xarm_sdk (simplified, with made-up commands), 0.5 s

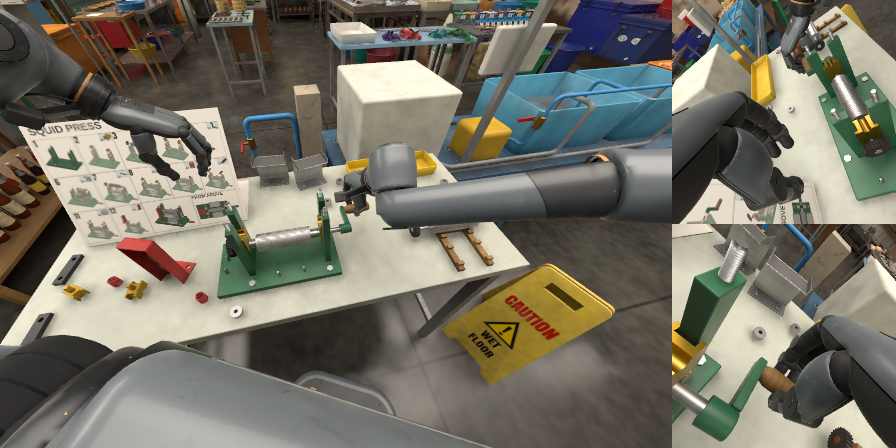R 525 72 895, 3 -1 -100, 86 51 2, 16, tips 16 32 123, 25 64 124, 6 64 124, -14 63 121. L 402 390 1040, 0 0 -100, -64 77 0, 32, tips 16 -22 123, 26 -71 125, 6 -71 125, -15 -71 121. Base. Head 14 50. Camera 125 19 1308, 62 16 -77, 25 -97 0
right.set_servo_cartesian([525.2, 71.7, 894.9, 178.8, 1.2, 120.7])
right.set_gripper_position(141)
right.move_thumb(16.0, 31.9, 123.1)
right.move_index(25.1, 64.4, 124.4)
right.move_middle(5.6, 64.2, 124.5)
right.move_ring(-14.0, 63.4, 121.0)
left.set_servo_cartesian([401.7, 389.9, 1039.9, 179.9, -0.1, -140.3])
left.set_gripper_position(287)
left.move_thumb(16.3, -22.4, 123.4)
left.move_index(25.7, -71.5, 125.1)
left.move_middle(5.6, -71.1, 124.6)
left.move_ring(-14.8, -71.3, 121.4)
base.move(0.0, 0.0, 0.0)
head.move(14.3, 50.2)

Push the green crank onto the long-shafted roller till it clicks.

right.set_servo_cartesian([520.4, 77.3, 895.3, 178.9, 1.1, 120.7])
right.set_gripper_position(11)
right.move_thumb(21.3, 72.8, 101.2)
right.move_index(23.1, 38.5, 113.4)
right.move_middle(5.6, 51.8, 118.9)
right.move_ring(-13.5, 56.5, 118.9)
left.set_servo_cartesian([401.5, 389.8, 1040.0, 179.9, -0.1, -140.3])
left.set_gripper_position(289)
left.move_thumb(16.3, -22.5, 123.4)
left.move_index(26.1, -72.1, 125.1)
left.move_middle(5.6, -71.2, 124.6)
left.move_ring(-14.8, -71.4, 121.4)
